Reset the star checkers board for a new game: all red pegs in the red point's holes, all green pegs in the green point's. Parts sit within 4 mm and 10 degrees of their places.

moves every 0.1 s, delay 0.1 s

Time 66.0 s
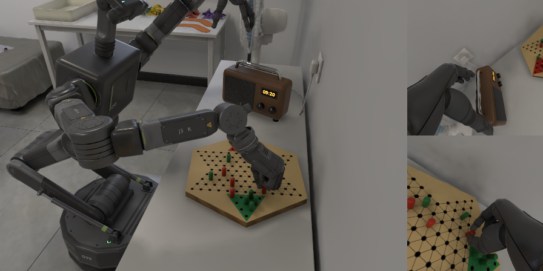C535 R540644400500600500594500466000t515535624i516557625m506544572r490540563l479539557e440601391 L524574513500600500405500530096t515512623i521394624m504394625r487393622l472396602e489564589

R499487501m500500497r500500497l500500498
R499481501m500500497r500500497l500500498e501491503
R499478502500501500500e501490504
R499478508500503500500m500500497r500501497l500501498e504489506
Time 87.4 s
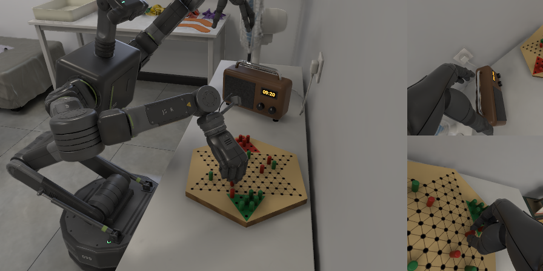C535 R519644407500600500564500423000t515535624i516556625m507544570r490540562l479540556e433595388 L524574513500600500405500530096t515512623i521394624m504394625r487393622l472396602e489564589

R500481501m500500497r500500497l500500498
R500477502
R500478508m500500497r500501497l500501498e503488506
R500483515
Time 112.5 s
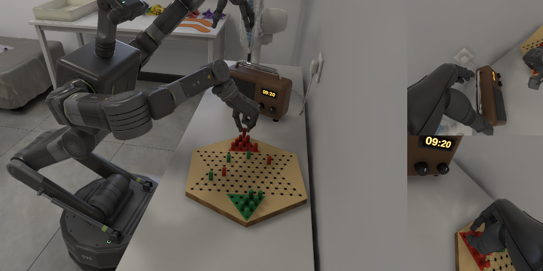C535 R534642463500600500600500491001t515535624i517557625m507545563r490542556l478542551e456594406 L524574514500600500405500530096t515512623i521394624m504394625r487393622l472396602e489564589

Re499498500
hold
hold
hold
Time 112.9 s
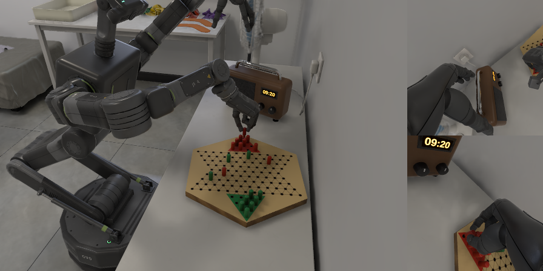C535 R534641463500600500600500491001t515535624i517557625m507545563r490542556l478542551e455593406 L524574514500600500405500530096t515512623i521394624m504394625r487393622l472396602e489564589

R499500500
R498501500
R497502501
R498503500
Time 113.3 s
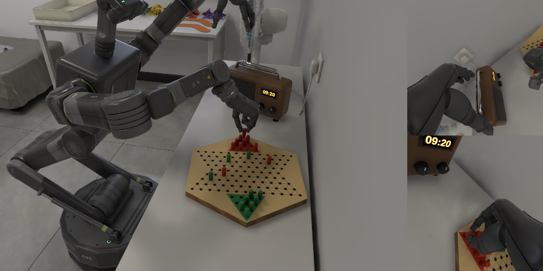C535 R534642463500600500600500491001t515535624i517557625m507545563r490542556l478542551e455593406 L524574514500600500405500530096t515512623i521394624m504394625r487393622l472396602e489564589

R499502500
hold
hold
R499502500
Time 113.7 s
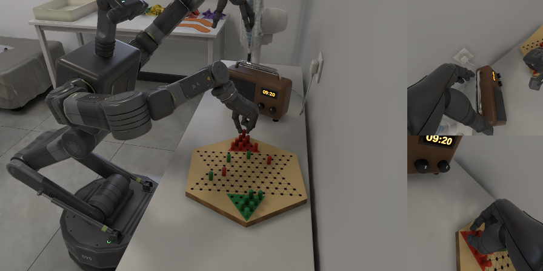C535 R534643463500600500600500491001t515535624i517557625m507545563r490542556l478542551e455594406 L524574514500600500405500530096t515512623i521394624m504394625r487393622l472396602e489564589

R499505500t502508498i501492498r500501500
R499504500t500503499i500497499
R499501500t500499500i500500499r500499500
R499500500t500499500i500501500r500499500
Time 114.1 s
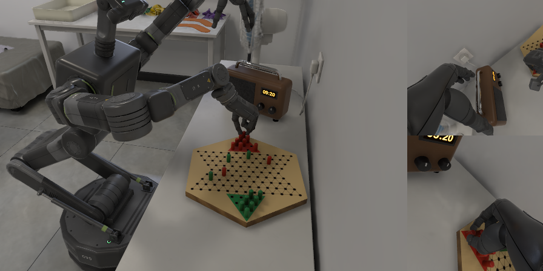C535 R534645463500600500600500491002t515534624i516558625m507545563r490543556l478542551e456594406 L524574513500600500405500530096t515512623i521394624m504394625r487393622l472396602e489564589

Rt500498500i500502500
Rt500498500i500502500
R499498500t500497500i500502500
R499494500t500499500i499503500m500500502r500499502l500499502
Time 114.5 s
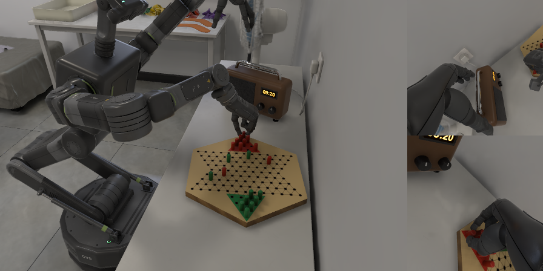C535 R534645463500600500600500491005t515532624i516560625m507545563r490542556l478542551e456595406 L524574514500600500405500530096t515512623i521394624m504394625r487393622l472396602e489564589

R499489500t500499500i499503500m500500504r500499504l500499503
R497484497m500499504l501498506
R495482492m500499507r500499506l501499504
R489485480l500500503e485494487
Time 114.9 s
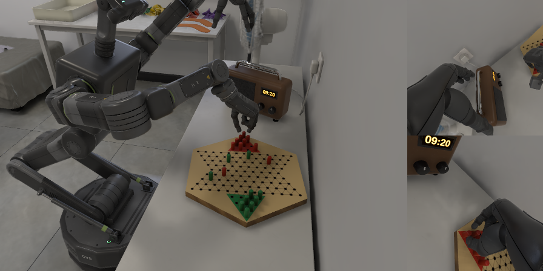C535 R533641462500600500600500491008t515531624i516563625m507544567r490541560l478540555e455593406 L524574514500600500405500530096t515512623i521394624m504394625r487393622l472396602e489564589

R483490468m499500505r500500504l500500502e476499477
R478495457r500500502e469504471
R476499451t500499500m500500502r500500502e463508468
R477501453l500500501e463510471
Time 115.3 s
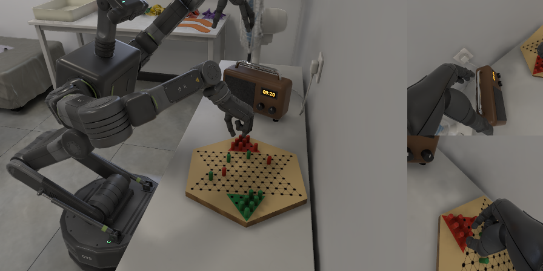C535 R526638448500600500600500491008t515531624i516563625m506543573r490540565l478540558e445593397 L524574514500600500405500530096t515512623i521394624m504394625r487393622l472396602e489564589

R480503461e469510478
R487503476
R493504489l501499501
R497503496
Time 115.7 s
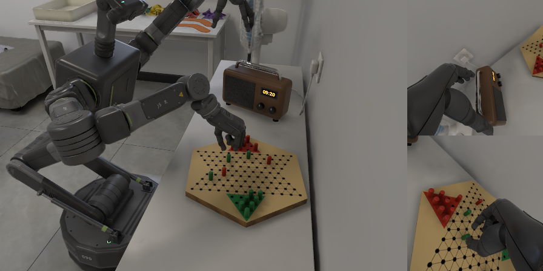C535 R519639434500600500600500491009t515530624i516563625m507543574r490540566l478540559e432596387 L523574513500600500405500530096t515512623i521394624m504394625r487393622l472396602e489564589

R499500499
hold
hold
hold
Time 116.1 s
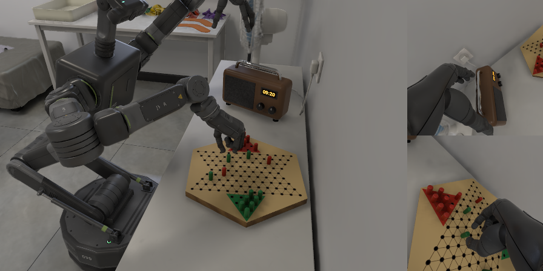C535 R519640433500600500600500491008t515530624i516563625m507543574r490540566l479539560e431597387 L524574513500600500405500530096t515512623i521394624m504394625r487393622l472396602e489564589

hold
R500499502
hold
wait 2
R499504500
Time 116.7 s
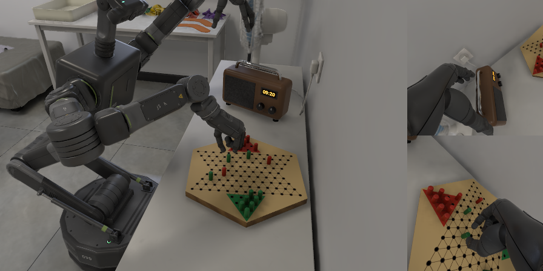C535 R519640433500600500600500491008t515530624i516563625m507543574r490540566l479539560e431597387 L524574513500600500405500530096t515512623i521394624m504394625r487393622l472396602e489564589

R499509500
R499511500
R499510501t500502500i500498500
R499507501t500504500i500496500
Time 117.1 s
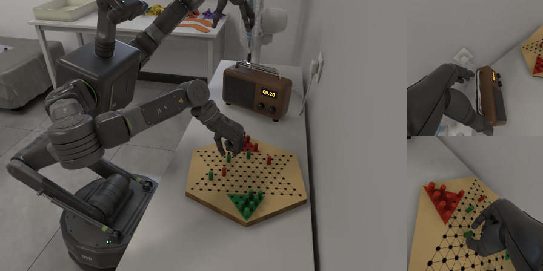C535 R519644433500600500600500491008t515530624i516563625m507543574r490540566l479539560e432598387 L524574513500600500405500530096t515512623i521394624m504394625r487393622l472396602e489564589

Ri500495500
Rt500504500i500495500
Rt500503500i501495500
Rt500499500i500499500
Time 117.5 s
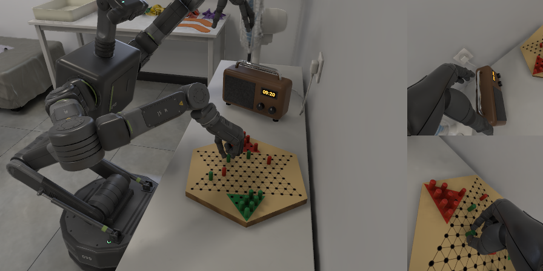C535 R519645433500600500600500491002t515534624i516558626m507543574r490540566l479539560e432599386 L524574513500600500405500530096t515512623i521394624m504394625r487393622l472396602e489564589

Rt500503499i501495498r500500499
R499497500t501508497i502491496m500500497r500500497l500500498
R499494500t501512496i502490496l501500497
R499490501m500500497r500500497
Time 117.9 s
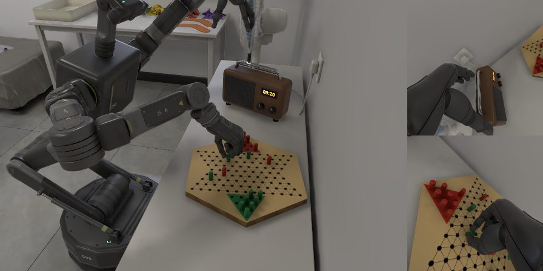C535 R519645433500600500600500491001t515534624i517556625m507543572r490540564l479539558e432599386 L524574513500600500405500530096t515512623i521394624m504394625r487393622l472396602e489564589

R499487501m500500497r500500497l501501497
R499482501m500500497r500500497
R499478499m500500497r500500497l500500498e499490502
R500478493500499500500m500500497r500500497l500500498e497491501
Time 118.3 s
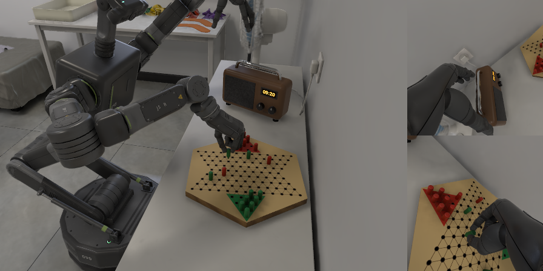C535 R519639433500600500600500491000t515535624i517557625m507543569r490540561l479540555e431597387 L524574513500600500405500530096t515512623i521394624m504394625r487393622l472396602e489564589

R500483484500498500500e492497497
R499490470500497500500t502510497m500500497r500501498l500501498e487504493
R499495459500496500500e482508490
R499499451500495500500e482511490
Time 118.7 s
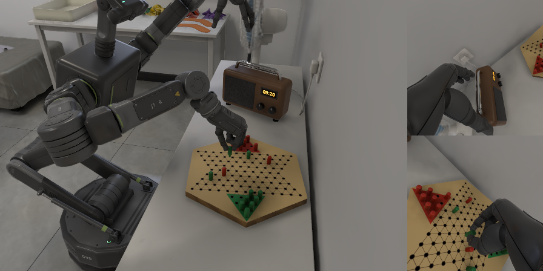C535 R519633424500600500600500494000t515535624i517557625m507544565r490540558l479540552e428596386 L524574513500600500405500530096t515512623i521394624m504394625r487393622l472396602e489564589

R500499449500495500500m500501498r500501499l500501499e483512491
R499499452500495500500e486510493
R499499459500495499500e492506496
R499504471r499501499
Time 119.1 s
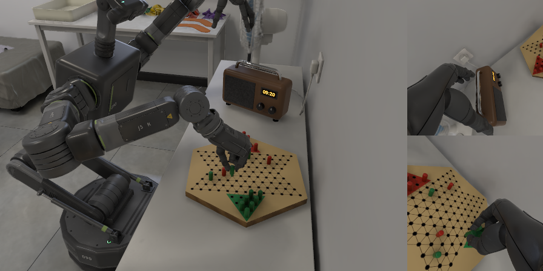C535 R519633403500600501600500502001t515535624i517557625m507545563r490541557l478541551e421600382 L524574513500600500405500530096t515512623i521394624m504394625r487393622l472396602e489564589

R500507484499498500500
R499514493
R500516499r500502499
R499515501
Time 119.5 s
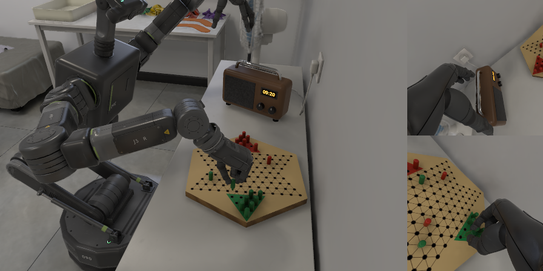C535 R519638396500600500600500504001t515535624i517557625m507545563r490542556l478542551e419602381 L524574513500600500405500530096t515512623i521394624m504394625r487393622l472396602e489564589

R499510502
R499504501
hold
hold
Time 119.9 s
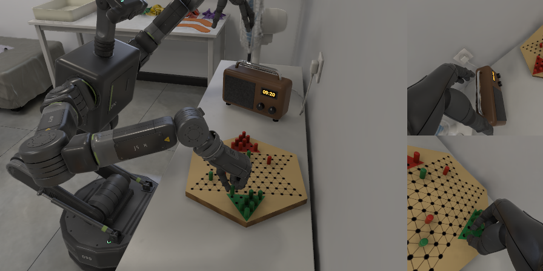C535 R519642396500600500600500504001t515535624i517557625m507545563r490543556l478542551e418604380 L524574513500600500405500530096t515512623i521394624m504394625r487393622l472396602e489564589

hold
R500499501
R500500502
R500502502
R499502501
R499501501
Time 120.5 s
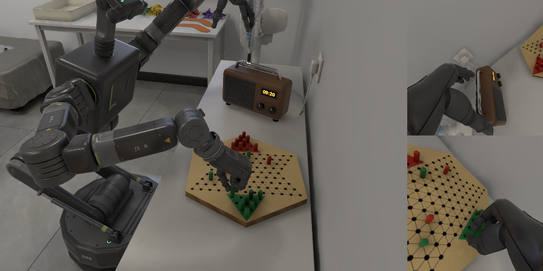C535 R519643397500600500600500504001t515535624i517557625m507545563r490543556l478542551e418605380 L524574513500600500405500530096t515512623i521394624m504394625r487393622l472396602e489564589

R499500501
hold
Rt503510497i501491497
hold
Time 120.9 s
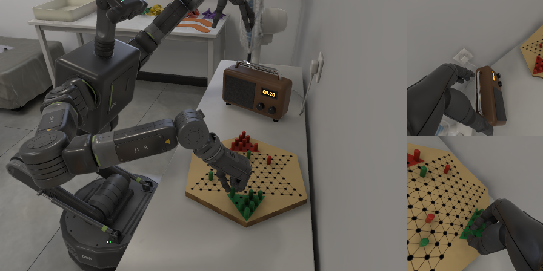C535 R519643397500600500600500504001t515535624i517557625m507545563r490543556l478542551e418605380 L524574513500600500405500530096t515512623i521394624m504394625r487393622l472396602e489564589

R499500501
R499502501
R499503501t500505499i500495499
R500502501t499500500i500499500
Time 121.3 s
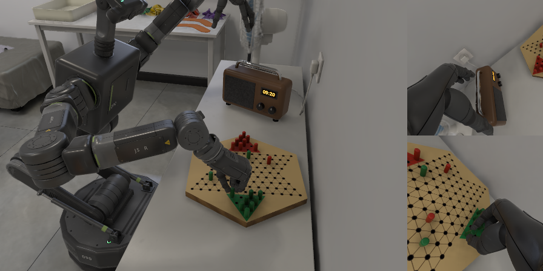C535 R519644397500600500600500504001t517535624i516557625m507545563r490543556l478542551e418605380 L524574513500600500405500530096t515512623i521394624m504394625r487393622l472396602e489564589

Rt499499500i500501500
Rt500498500
R499499501t500498500i500502500
Rt500498500i500502500
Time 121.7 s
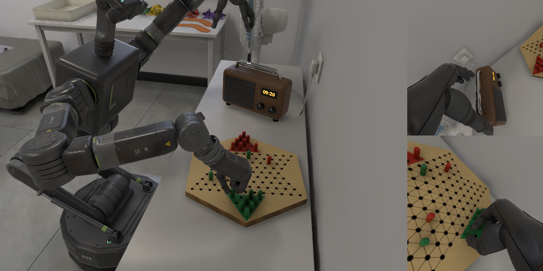C535 R519645397500600500600500504004t516533624i516559625m507545563r490543556l478542551e418606380 L524574513500600500405500530096t515512623i521394624m504394625r487393622l472396602e489564589

R499496501i500503500m500500501
R499492501i500503500m500498504r500499502l500499504
R498486505500499500500t499499500i499503500m500499507r500498506l500499503
R497482512500496500500m500500505r500499504l501498506
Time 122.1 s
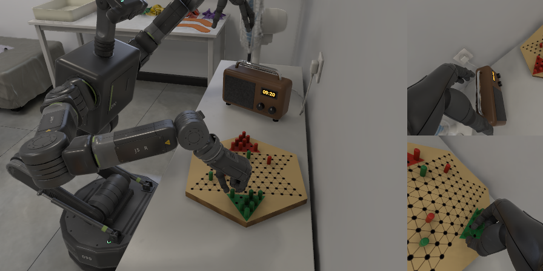C535 R519643397500600500600500504006t516531624i516562625m507543566r490543557l478541553e418605380 L524574513500600500405500530096t515512623i521394624m504394625r487393622l472396602e489564589

R495483523500492500500m500500503r500499506l501499504
R493489534500488500500m499500502r500499505l500500503
R492495540500487500500m499500502r500498503l500500502e502496501
R492500538500487500500m500500502r500500502e505496502
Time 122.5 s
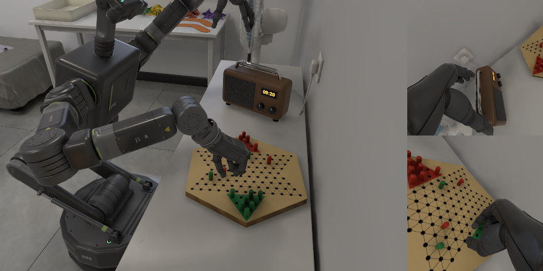C535 R517638407500600500598500517008t515531624i515564626m506543570r490541565l478540558e419604381 L524574513500600500405500530096t515512623i521394624m504394625r487393622l472396602e489564589

R493502530500490500500m500500502r500500501
R496502518500494500500m500500502
R497503508500497500500m500500502
hold
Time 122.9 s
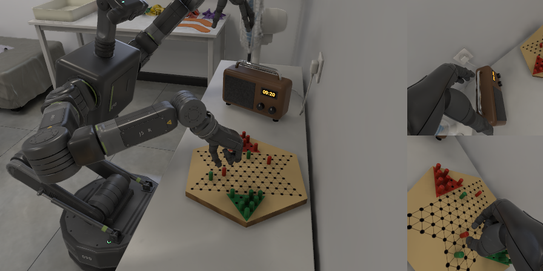C535 R515639418500600499596500529008t515530624i515564626m506543573r490540566l478539559e420603381 L524574513500600500405500530096t515512623i521394624m504394625r487393622l472396602e489564589

R499499501m500501501
hold
hold
R499504501
R499509501
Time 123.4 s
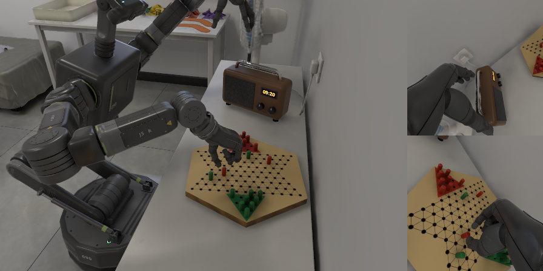C535 R515640418500600500595500530008t515530624i515564626m506544574r490540566l478539559e420603381 L524574513500600500405500530096t515512623i521394624m504394625r487393622l472396602e489564589

R499512501
R500510500t500502500i500497500
R500507500t500504500i501495500
Ri501494500
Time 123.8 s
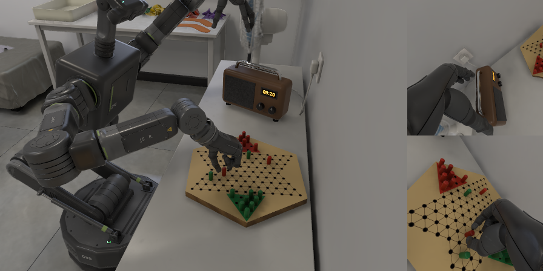C535 R515645418500600500595500530006t515531624i515562626m506544574r490540566l478539559e420605381 L524574513500600500405500530096t515512623i521394624m504394625r487393622l472396602e489564589

Rt500503500i501494500
Rt499503500i500494500
Rt500502500i500497499
Rt501506498i501493497m500500498r500500498l501500499
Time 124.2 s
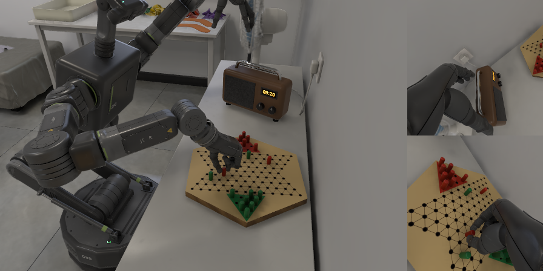C535 R515645418500600500595500530002t515534625i516557627m506544574r490540566l478539559e420605381 L524574513500600500405500530096t515512623i521394624m504394625r487393622l472396602e489564589

R499497501t501511496i502489495m500500497r500500497l501500497
R499494501m500500497r500500497
R499489501t501512496i502489496m500500497r500500497l501500497
R499486501t501511497m500500497r500500497
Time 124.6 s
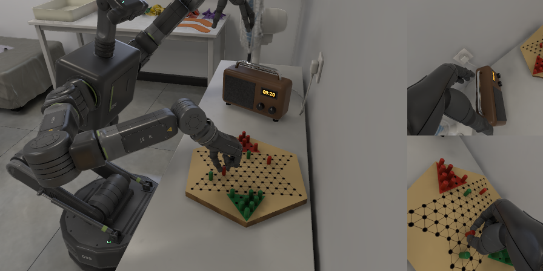C535 R515644418500600500595500530001t515535624i516556625m506544571r490540563l479539556e420605381 L524574513500600500405500530096t515512623i521394624m504394625r487393622l472396602e489564589

R499482501m500500497r500500497l500500498
R500478502m500500497r500500497l500500498
R504478508500498500500
R509483515500495500500m500500497r500501498l500501498e515490507
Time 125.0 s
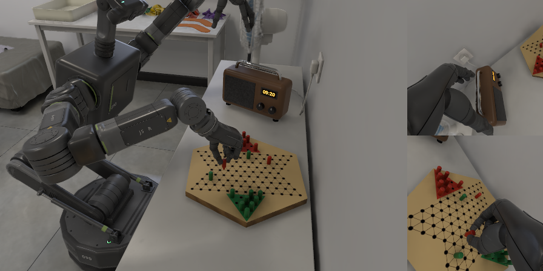C535 R515636418500600500595500530001t515535624i516556625m506544567r490540559l479540554e420603381 L524574513500600500405500530096t515512623i521394624m504394625r487393622l472396602e489564589

R517491525500490500500e525492511
R523495534500487500500m500500497r500501498e533495515
R527499541500485500500e541498520
R528499543500485500500m500501498r499501499l500501499e541499523
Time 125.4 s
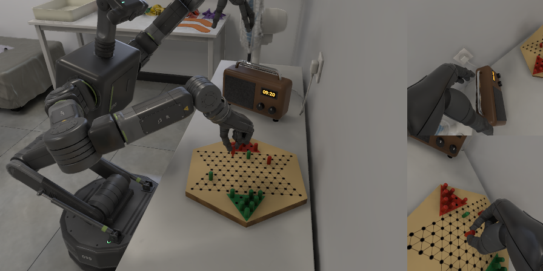C535 R523633429499600500590500544001t515535624i516556625m507544564r490541557l479541552e430600386 L524574513500600500405500530096t515512623i521394624m504394625r487393622l472396602e489564589

R527499541500485499500e540500525
R523499535500487499500e532501523
R515503524500491499500r500502499
R508508514500495500500
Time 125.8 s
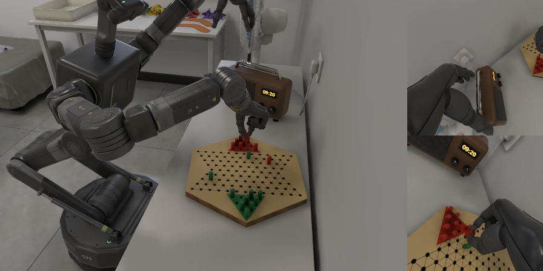C535 R534633445500600500579500561001t515535624i516556625m507545563r490542556l478541551e446599395 L524574513500600500405500530096t515512623i521394624m504394625r487393622l472396602e489564589

R503514506500498500500
R500516502
R499514500
R499510499
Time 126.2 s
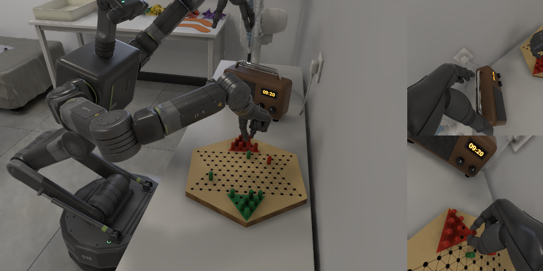C535 R535639448500600500577501564001t515535624i516556625m507545563r490543556l478542551e449602397 L524574513500600500405500530096t515512623i521394624m504394625r487393622l472396602e489564589

R499506500
R499501500
hold
hold
hold
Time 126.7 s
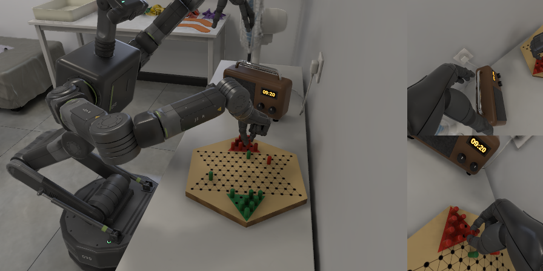C535 R536642447500600500577500564001t515535624i516556625m507545563r490543556l478542551e449604397 L524574513500600500405500530096t515512623i521394624m504394625r487393622l472396602e489564589

hold
R499500500
R499501500
R498503500
R499503500
hold
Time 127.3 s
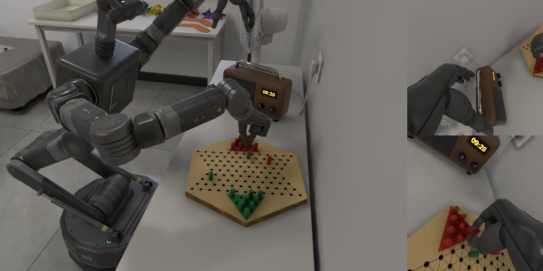C535 R535643447500600500577500564001t515535624i516556625m507545563r490543556l478542551e449604397 L524574513500600500405500530096t515512623i521394624m504394625r487393622l472396602e489564589

R499499501
hold
hold
R499502500t502512497i501490497
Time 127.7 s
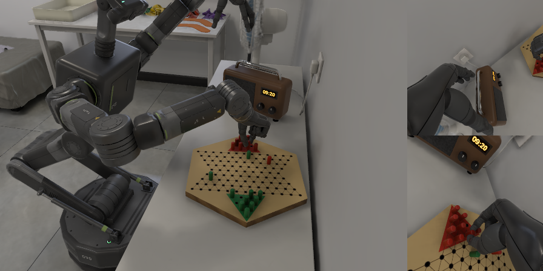C535 R535643447500600500577500564001t515535624i516556625m507545563r490543556l478542551e449604397 L524574513500600500405500530096t515512623i521394624m504394625r487393622l472396602e489564589

R499505500t501509498i501492498
R499505501t500503499i500497499
Rt500499500i501500500
Rt500498500
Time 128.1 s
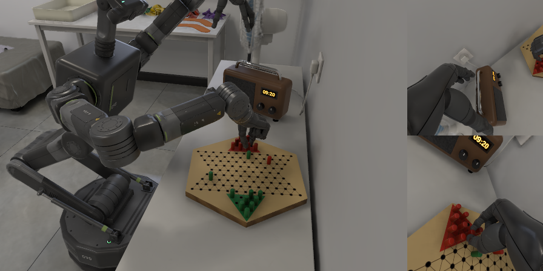C535 R535645447500600500577500564001t515535624i516558626m507545562r490543556l478542551e449605396 L524574513500600500405500530096t515512623i521394624m504394625r487393622l472396602e489564589

R499499500t500498500i500501500
Rt500497499i499502499
Rt500497500i499504499
R499494500m500500502r500499501l500499501
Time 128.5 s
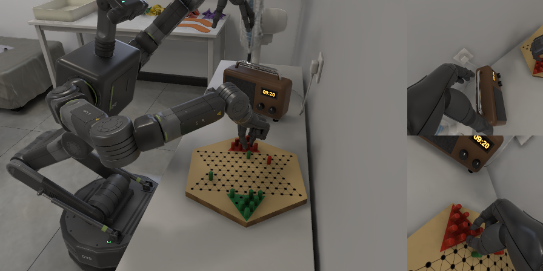C535 R535645447500600500577500564005t515532624i516559626m507545562r490543556l478542551e449605396 L524574513500600500405500530096t515512623i521394624m504394625r487393622l472396602e489564589

R499489500t500499500i500503500r500499502l501498503
R500484500i500502500m500499507r500498506l501498505e502493503
R502483498500501500500m500497506r500499504e501492503
R509486488500506500500m500499506r500499506e503492504
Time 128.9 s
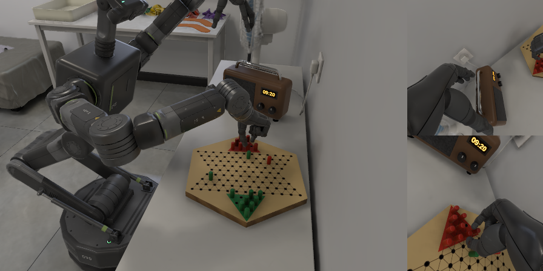C535 R536642447500600500577500564009t515530624i516563625m507545566r490542559l479539554e449604397 L524574513500600500405500530096t515512623i521394624m504394625r487393622l472396602e489564589

R518491476500511500500m500500505r500499505l500500502e504496505
R526497467500515500500r500499503e509499508
R528501465500516500500r500500502l500500502e509501509
R520504474500512499500e509501507
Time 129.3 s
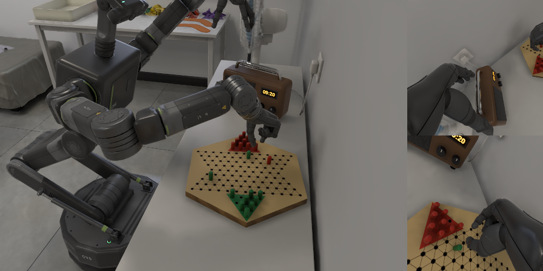C535 R543638438500600500585500552008t515530624i516564625m507543573r490540565l478539557e451601399 L524574513500600500405500530096t515512623i521394624m504394625r487393622l472396602e489564589

R511503485500507499500l500500502
R503501495
R500500499m499500501
Rl501500500
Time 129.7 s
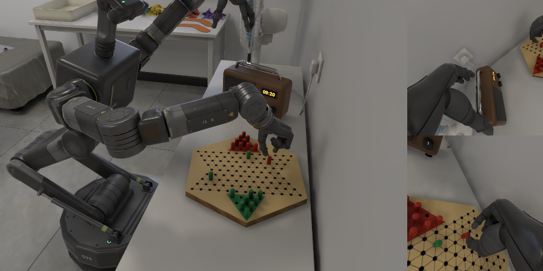C535 R549640431500600500591500542008t515530624i516564625m507543574r490540566l478539559e453602400 L524574513500600500405500530096t515512623i521394624m504394625r487393622l472396602e489564589

hold
R499500500
R499504500
R499508500
R499511501
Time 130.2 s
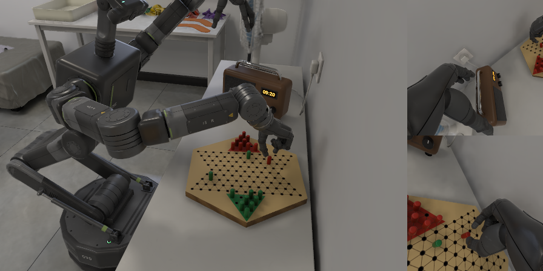C535 R549640430500600500591500542008t515530624i516564625m506543574r490540566l479539559e453602400 L524574513500600500405500530096t515512623i521394624m504394625r487393622l472396602e489564589

R499510501t500501500i500499500
R499507501t500503500i500497500
hold
Rt500503500i500496500
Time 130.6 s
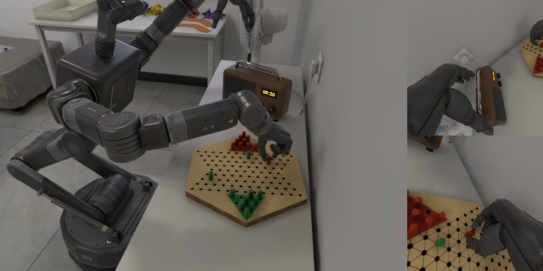C535 R549645431500600500591500542007t515531624i516563625m506543574r490540566l479539559e453604400 L524574513500600500405500530096t515512623i521394624m504394625r487393622l472396602e489564589

Rt500503500i500496500
R499499500i500496500
Rt500503500i500496500
R499497500t500502499i500497499m500500499
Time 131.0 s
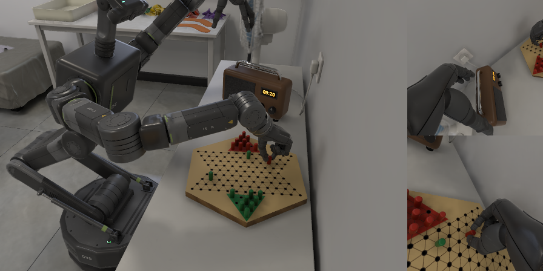C535 R549645431500600500591500542002t515534624i516559625m506543574r490540566l479539559e453605400 L524574513500600500405500530096t515512623i521394624m504394625r487393622l472396602e489564589

R499494500t500507498i501494498m500500497r500500498l500500498
R499490501t501510496i502490496r500500497
R499486501t501510497m501500497r500500497l501500497
R499481501t501511497i501490497m501500497r500500497
